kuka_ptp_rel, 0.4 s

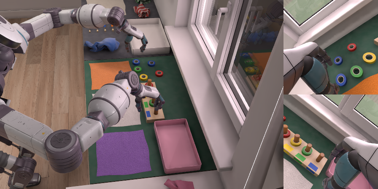R joints 133 40 -96 105 64 -64 58, 818 -58 131, 1 2 -100, 97 24 1, 62, tips 21 17 153, 30 99 154, 6 99 155. L joints 87 68 -39 105 58 -76 35, 777 459 111, 0 0 -100, -99 -11 0, 62, tips 21 -16 153, 30 -99 155, 5 -99 155. Torso joints 284. Base. Camera 675 -1175 1287, 7 72 -69, 100 -6 4

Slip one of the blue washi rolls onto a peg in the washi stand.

R: PTP_REL {A1 0.99, A2 8.45, A3 -0.56, A4 5.32, A5 0.34, A6 -0.19, A7 -1.34}
L: PTP_REL {A1 -1.05, A2 -0.41, A3 -0.83, A4 -0.64, A5 -1.11, A6 1.77, A7 0.30}
L: GRIP(62.4)
SET_torso({t1 -1.4})
